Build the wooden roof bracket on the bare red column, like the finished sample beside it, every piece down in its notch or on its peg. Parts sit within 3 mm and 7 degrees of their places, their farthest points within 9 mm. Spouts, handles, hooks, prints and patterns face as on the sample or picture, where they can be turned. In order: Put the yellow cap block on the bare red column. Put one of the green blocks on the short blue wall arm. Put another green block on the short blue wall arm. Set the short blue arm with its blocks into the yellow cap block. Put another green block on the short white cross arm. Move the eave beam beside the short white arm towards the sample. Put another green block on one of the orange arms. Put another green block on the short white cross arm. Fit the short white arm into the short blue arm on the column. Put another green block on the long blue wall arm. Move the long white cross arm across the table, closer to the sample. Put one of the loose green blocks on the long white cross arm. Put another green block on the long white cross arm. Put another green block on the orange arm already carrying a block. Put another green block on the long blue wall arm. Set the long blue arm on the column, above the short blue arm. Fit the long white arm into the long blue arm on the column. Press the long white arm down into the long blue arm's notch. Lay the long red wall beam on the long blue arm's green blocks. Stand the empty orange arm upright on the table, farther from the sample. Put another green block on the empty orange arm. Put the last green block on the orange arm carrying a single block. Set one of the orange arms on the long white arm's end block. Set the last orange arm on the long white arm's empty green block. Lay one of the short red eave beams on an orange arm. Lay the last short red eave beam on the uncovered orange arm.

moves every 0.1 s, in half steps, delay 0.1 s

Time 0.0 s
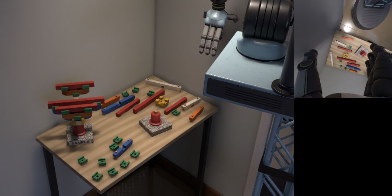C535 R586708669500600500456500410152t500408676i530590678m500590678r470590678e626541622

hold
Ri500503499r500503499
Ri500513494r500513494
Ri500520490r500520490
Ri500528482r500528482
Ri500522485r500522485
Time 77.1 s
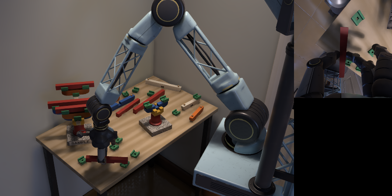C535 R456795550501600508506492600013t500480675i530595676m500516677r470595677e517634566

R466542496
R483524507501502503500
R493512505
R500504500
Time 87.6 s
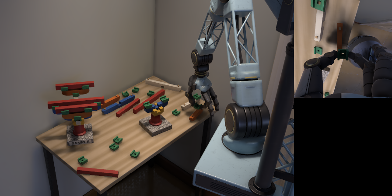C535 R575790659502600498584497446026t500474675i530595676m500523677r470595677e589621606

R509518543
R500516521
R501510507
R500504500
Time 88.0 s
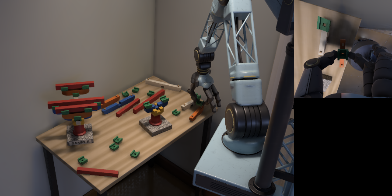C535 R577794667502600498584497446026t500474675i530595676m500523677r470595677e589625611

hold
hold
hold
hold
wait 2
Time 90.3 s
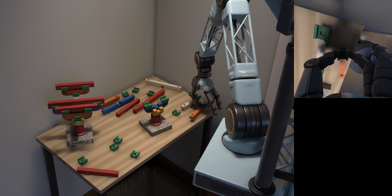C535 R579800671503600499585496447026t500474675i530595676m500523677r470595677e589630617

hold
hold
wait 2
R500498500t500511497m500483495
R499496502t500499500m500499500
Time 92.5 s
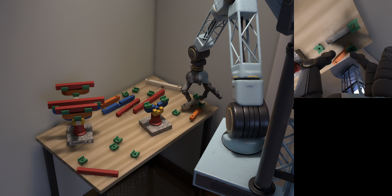C535 R569789670502600504597497526043t500465675i530622660m500532678r470624657e596623610

R478500495501436503500
R478502495501436503500
R475502496501436503500
R478500495501438503500e537510511
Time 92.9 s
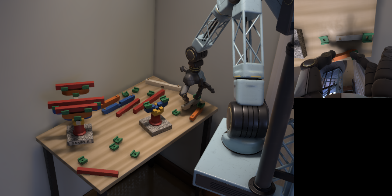C535 R564789669499600505573498568043t500465675i530622660m500532678r470625657e601624611

R478502495500438504500
R478502495500436504500
R477502497501436503500
R477502497499436502500
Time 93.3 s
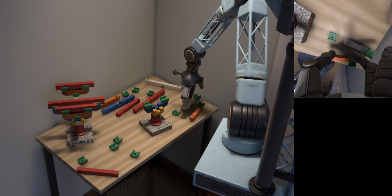C535 R559790668495600504534498594043t500465675i530622660m500532678r470625657e609627614

R480502496498436504500e545526522
R480502496498436504500e547528523
R480502496498438504500e542530522
R478502495499438502500e535530523
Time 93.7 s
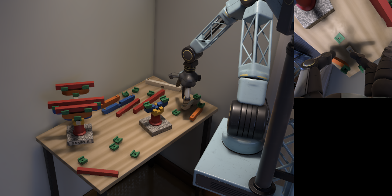C535 R554790667492600500486499599043t500465675i530622660m500532678r470625657e617633618

R483502498499444502500
R487502500499454502500
R489502499499468502500
R493502496499480502500
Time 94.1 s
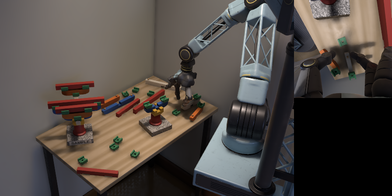C535 R551790666492600497453499588043t500465675i530622660m500532678r470625657e622638622

R496500498499490502500
hold
R498500499
R498500499
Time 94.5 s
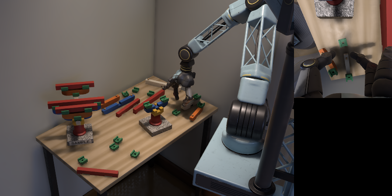C535 R550790666492600496449499586043t500465675i530622660m500532678r470625657e623639623

hold
hold
Re489496499
Re471484491
Re457478487
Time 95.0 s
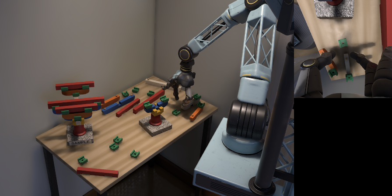C535 R550790666491600496449499586043t500465675i530622660m500532678r470625657e620637622

Re454476485
Re455478487
Re455480487
Re455482487
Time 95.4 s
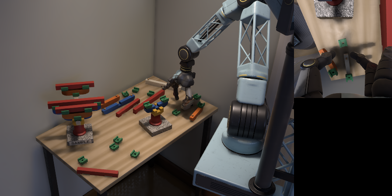C535 R550790666491600496449499586043t500465675i530622660m500532678r470625657e611632619

Re457484487
Re459486487
Re459486487
R500498500e459488487
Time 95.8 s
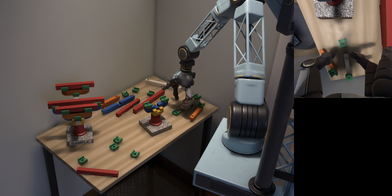C535 R550790666491600496449499586043t500465675i530622660m500532678r470625657e602629616

Re459490487
Re465492488
hold
hold
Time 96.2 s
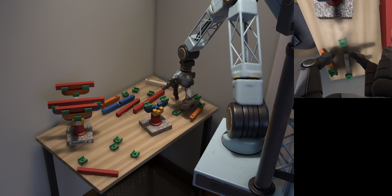C535 R550790666492600496449499586043t500465675i530622660m500532678r470625657e596627614

hold
hold
hold
R498500499498494504500
R495500497496488507500
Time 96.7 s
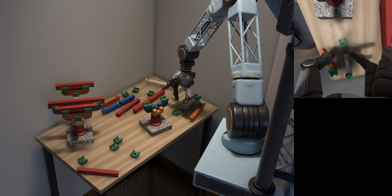C535 R550790666491599495448499585043t500465675i530622660m500532678r470625657e597628615

R489500494490480515500e548518521
R484502492486472522500
R485508494484470526500
R487514495483472523500
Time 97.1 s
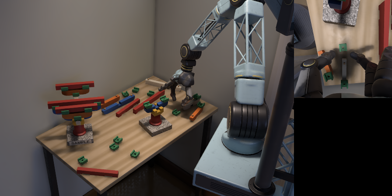C535 R547791664480597484433498574043t500465675i530622660m500532678r470625657e609634621

R490522497487480516500
R494526499
R498520499498498504500
R501512498
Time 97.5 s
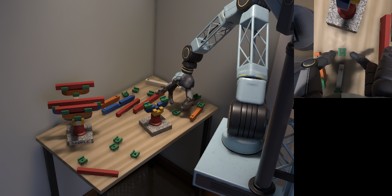C535 R545795664475594476426497568043t500465675i530622660m500532678r470625657e615642627

hold
hold
hold
hold
hold
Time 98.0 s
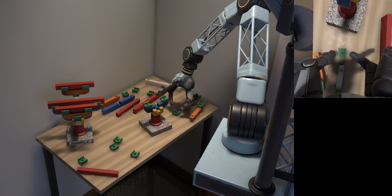C535 R546796664475594476427497568043t500465675i530622660m500532678r470625657e616642627

R500514500
R500530500
R500542500
R500544500
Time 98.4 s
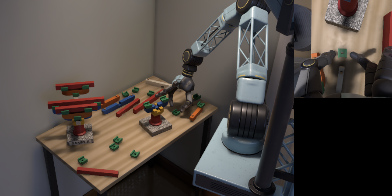C535 R546802664475594476427497568043t500465675i530622660m500532678r470625657e615646630

R500534500503500499500
R501524498
R501510498
R500504500
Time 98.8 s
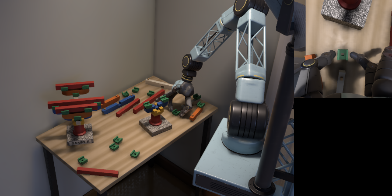C535 R546807664475594477427497568043t500466675i530622660m500532678r470625657e614649632

Rt500500501
hold
Ri500503497m500499500
R500500500t500504500m500495500
R500496500t500507500m500492500
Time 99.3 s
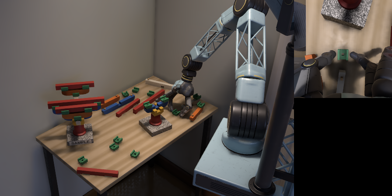C535 R546807664475594477427498568041t500466676i530621660m500531678r470625657e613649632

Rt500510500m500490500
Rt500502500m500498500
Rt500508498i500501499m500487496r500496504
R500498500t500516494i500498502m500475490r500493506
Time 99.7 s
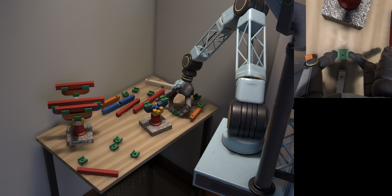C535 R546806664475594477427497568030t500472676i530621661m500525678r470624657e614648632

R500484500t500521492i500494505m500468486r500493506
R504468505t500521492i500493506m500470487r500492506
R520450522500504500500t500522492i500492506m500469486r500492506
R538440540498508499500i500493505r500492506
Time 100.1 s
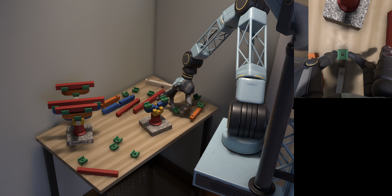C535 R548800666475594478427497569026t500473675i530613667m500523677r470615665e615644629

R548444550497512501500i500495504r500492505
R547462548497514501500i500496503r500492505
R533490536500510500500i500498501r500492505
R517514518r500492505
